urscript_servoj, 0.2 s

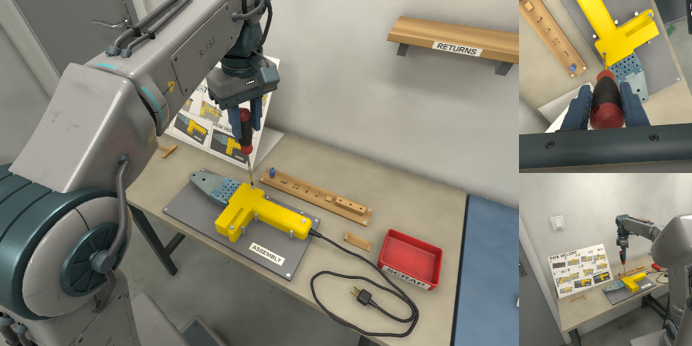R joints 5 10 25 75 -4 96 -56, 485 118 229, 0 0 -100, -97 25 0, 32. Torso joints 253. Camera 192 -193 567, 49 46 -74, 67 -74 -3
servoj([0.0862, 0.1712, 0.4331, 1.3130, -0.0704, 1.6771, -0.9840])
rq_move(180)
set_torso([0.253])

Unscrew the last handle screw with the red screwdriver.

servoj([0.0409, 0.1710, 0.3723, 1.3092, -0.0586, 1.6758, -0.4479])
rq_move(202)
